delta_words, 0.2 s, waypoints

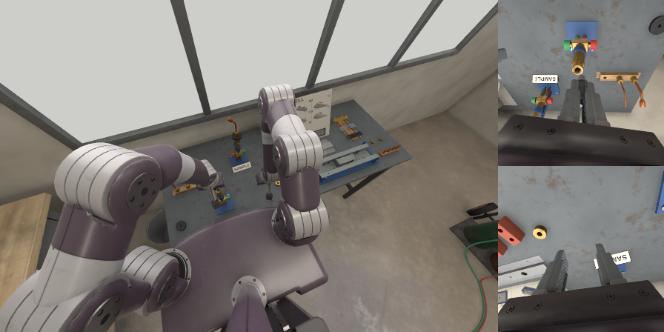R 74 794 375, -7 95 29, -97 0 -23, 45. L -145 658 288, -5 97 25, -99 -1 -17, 11. Base. Camera 1726, 0 86 50, 100 0 0

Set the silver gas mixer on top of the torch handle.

R down 1 away 1 tipaway 0 L right 5 down 10 near 2 tipaway 0 close 11
